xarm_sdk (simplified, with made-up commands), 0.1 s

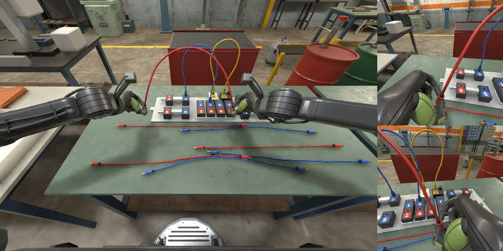R 511 -172 150, 26 48 -84, 88 -47 0, 3, tips 20 34 107, 21 58 108, 7 46 62, -10 43 55, -22 42 50. L 514 171 152, 26 -48 -84, -88 -47 -1, 3, tips 19 -33 107, 20 -58 108, 7 -45 62, -10 -43 56, -22 -43 50. Base. Head 0 49. Camera 101 0 527, 66 0 -75, 0 -100 0
right.set_servo_cartesian([510.6, -172.0, 149.6, 179.9, -32.9, 61.8])
right.set_gripper_position(27)
right.move_thumb(19.6, 33.6, 106.7)
right.move_index(20.9, 57.6, 107.9)
right.move_middle(6.7, 45.7, 62.4)
right.move_ring(-10.0, 42.9, 55.2)
right.move_little(-21.9, 42.0, 50.3)
left.set_servo_cartesian([513.7, 171.3, 152.3, -179.4, -33.0, -62.5])
left.set_gripper_position(28)
left.move_thumb(18.5, -33.3, 106.9)
left.move_index(19.6, -57.6, 108.0)
left.move_middle(6.5, -45.3, 62.5)
left.move_ring(-9.7, -43.0, 56.0)
left.move_little(-22.2, -42.5, 50.3)
base.move(0.0, 0.0, 0.0)
head.move(0.1, 48.7)

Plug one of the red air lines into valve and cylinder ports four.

right.set_servo_cartesian([521.2, -171.6, 146.0, 179.2, -33.2, 60.9])
right.set_gripper_position(0)
right.move_thumb(21.2, 44.6, 100.7)
right.move_index(20.4, 48.2, 102.5)
right.move_ring(-10.2, 43.0, 55.1)
right.move_little(-21.4, 41.7, 50.6)
left.set_servo_cartesian([547.5, 174.4, 148.5, -178.7, -33.5, -66.3])
left.set_gripper_position(0)
left.move_thumb(19.6, -44.4, 101.1)
left.move_index(20.5, -47.1, 101.5)
left.move_middle(6.5, -45.2, 62.1)
left.move_ring(-9.8, -43.0, 56.1)
left.move_little(-21.7, -42.1, 50.1)
base.move(-0.2, -0.1, 0.0)
